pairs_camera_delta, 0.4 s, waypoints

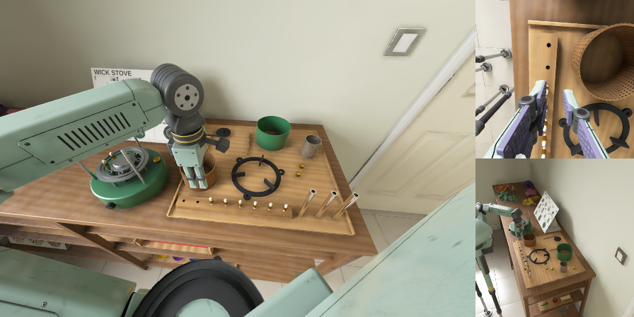R -105 54 459, -1 69 72, 4 -72 69, 22. Base. Head -28 46. Camera 507, 0 -69 -72

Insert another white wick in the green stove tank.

position x=+22 y=+23 z=+0 rotation rx=+0.0 ry=+1.0 rz=-0.3 | base forward=+0 left=+0 turn_left=+0.0
